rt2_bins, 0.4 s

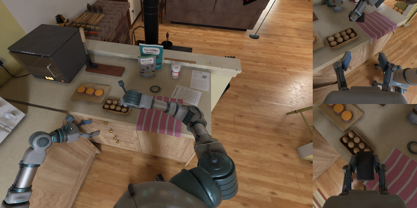R 590 -139 1053, 63 5 -77, 9 -100 1, 44. L 501 70 1070, 14 -83 -53, -98 -18 3, 75. Base. Head -31 54. Camera 56 -37 1735, 50 -30 -81, -51 -86 0

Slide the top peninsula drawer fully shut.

0 128 128 128 128 128 128 163 159 141 60 122 123 180 84 128 128 128 128 128
